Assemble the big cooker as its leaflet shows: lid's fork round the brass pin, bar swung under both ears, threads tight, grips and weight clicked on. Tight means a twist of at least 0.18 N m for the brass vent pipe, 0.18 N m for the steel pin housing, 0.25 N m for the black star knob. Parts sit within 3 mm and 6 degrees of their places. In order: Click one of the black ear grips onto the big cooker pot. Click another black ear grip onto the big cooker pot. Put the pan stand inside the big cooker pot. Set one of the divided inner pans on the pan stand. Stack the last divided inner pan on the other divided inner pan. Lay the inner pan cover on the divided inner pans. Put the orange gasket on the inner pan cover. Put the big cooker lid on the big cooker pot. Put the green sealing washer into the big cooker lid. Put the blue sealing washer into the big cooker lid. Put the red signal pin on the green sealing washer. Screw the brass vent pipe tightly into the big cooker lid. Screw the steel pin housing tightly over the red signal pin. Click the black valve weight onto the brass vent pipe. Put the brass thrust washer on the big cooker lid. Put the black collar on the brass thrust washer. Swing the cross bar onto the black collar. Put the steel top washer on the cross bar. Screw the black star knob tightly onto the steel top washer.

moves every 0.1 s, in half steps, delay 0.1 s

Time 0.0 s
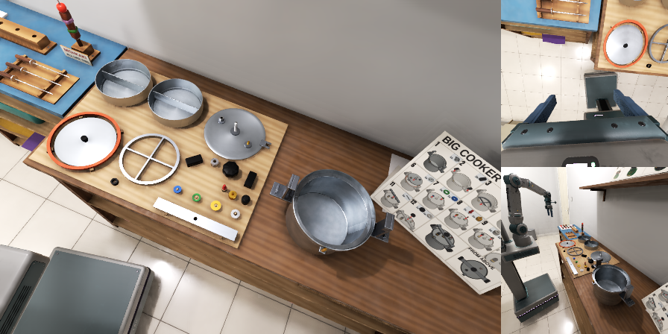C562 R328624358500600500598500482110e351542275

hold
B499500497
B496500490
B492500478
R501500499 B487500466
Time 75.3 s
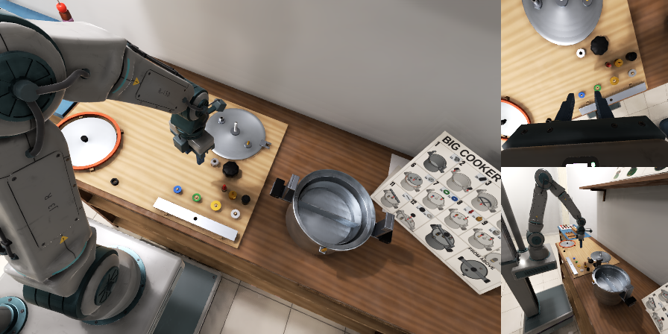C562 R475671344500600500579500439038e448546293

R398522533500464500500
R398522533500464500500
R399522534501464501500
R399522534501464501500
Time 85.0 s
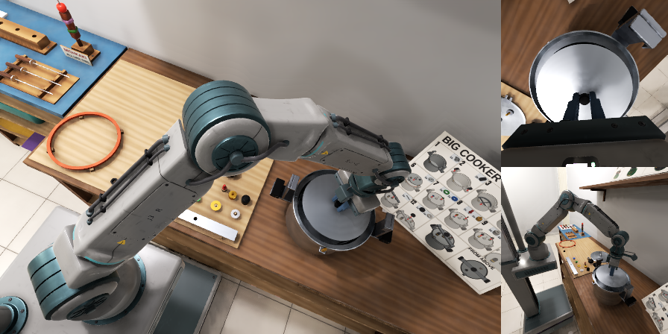C562 R579672311499600499534500406019e501574300

R501548501
R500538500
R500524500
R500510500
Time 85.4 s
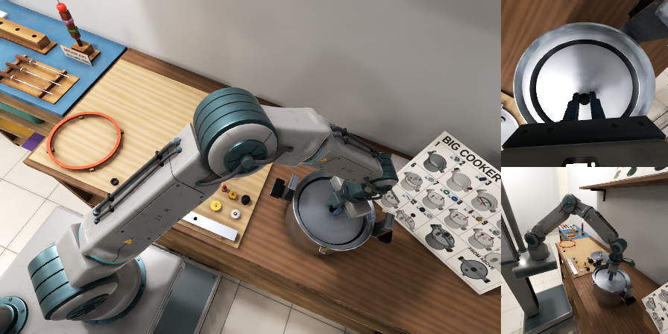C562 R579681311499600499534500406019e504578301

hold
R500502500
hold
R500502500500500500514
R500502500500500500513
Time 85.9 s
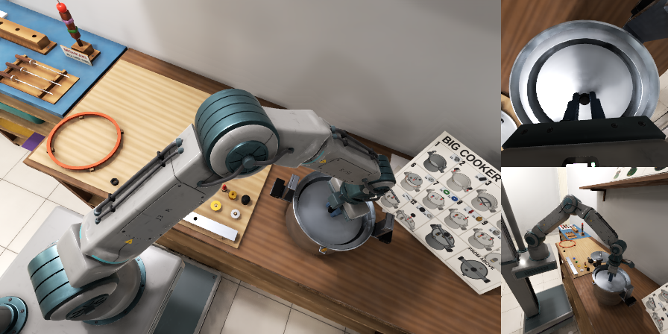C562 R579681311499600499534500406027e504578301

hold
hold
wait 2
R500476500
R500450500
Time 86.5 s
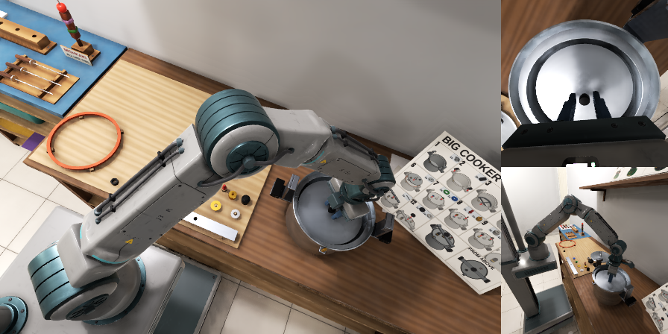C562 R579680311499600499534500406032e504577301

R499424501
R499414501
R496410501
R487412504
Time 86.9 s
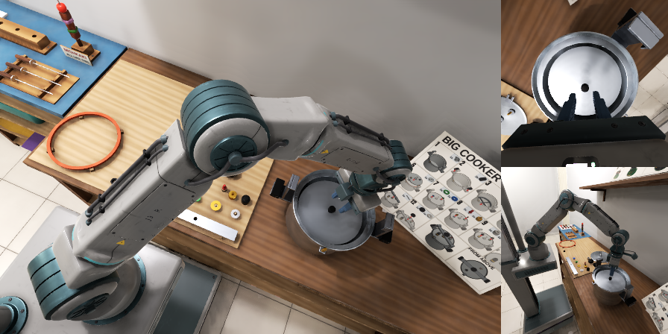C562 R579663312499600499534500406032e499571298

R464422514500494500500
R439440522500488500503
R416472530500482500500
R405500535499480501496
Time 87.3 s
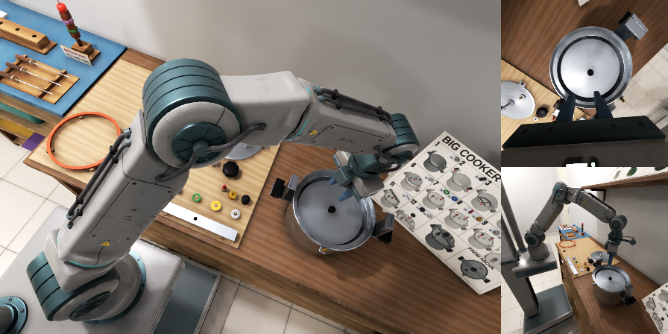C562 R567651316500600500541500409035e487561296

R400520536499478501500
R399524537501480501500
R399526534501480501500
R399526534500480500500
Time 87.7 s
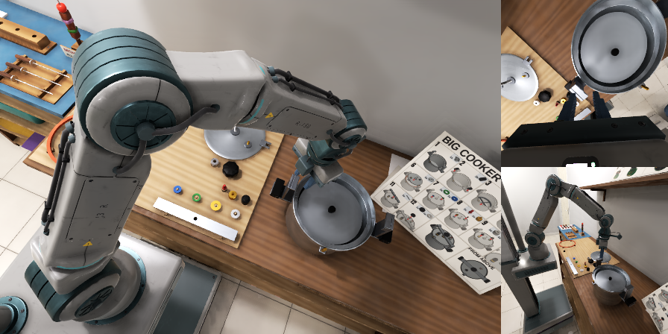C562 R546655323500600500554500416031e475554295

R400526536500480500500
R400526536500480500503
R400526536499480501500
R399526537499480501496
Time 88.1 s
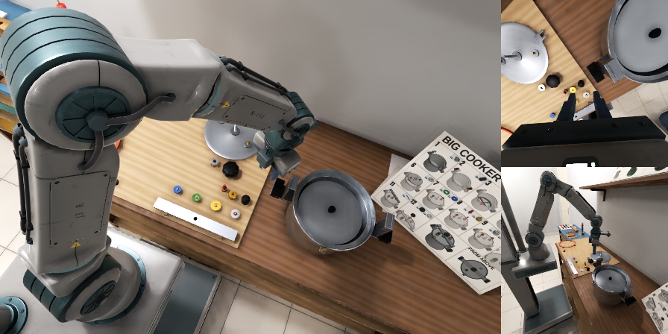C562 R525661331500600499566500425034e465549293

R400526536501480501500
R400526536501480501500
R400526536500480500500
R400526536500480500500
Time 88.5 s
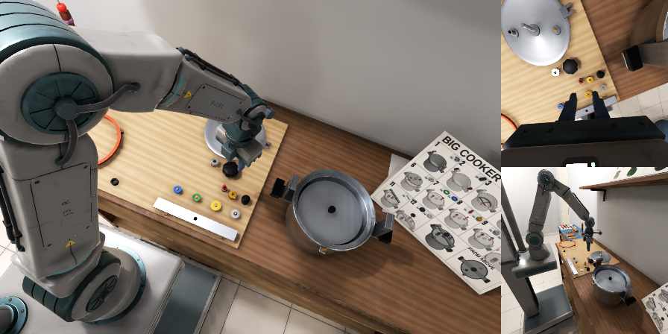C562 R504667338500600499576500435029e458548293

R400526536500482500500
R402526534500482500503e467502517
R400526536500480500500
R400526536501480501495
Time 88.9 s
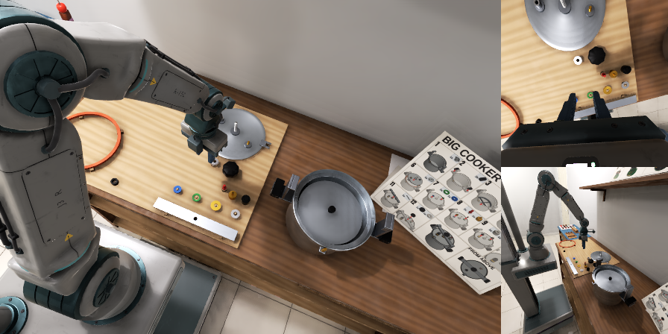C562 R483672346500600499585499447032e451548296

R400526536501480501500
R400526536500480500500
R400524536500480500500
R402524537501480501500
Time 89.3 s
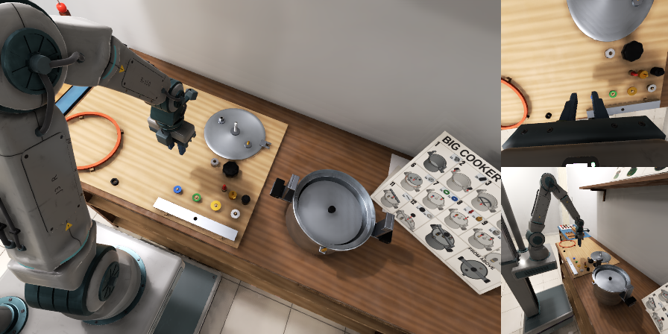C562 R461678353500600500591499460027e445549301

R402526537501480501500
R402526537500480500503
R400526536500480500500
R400526536500480500495
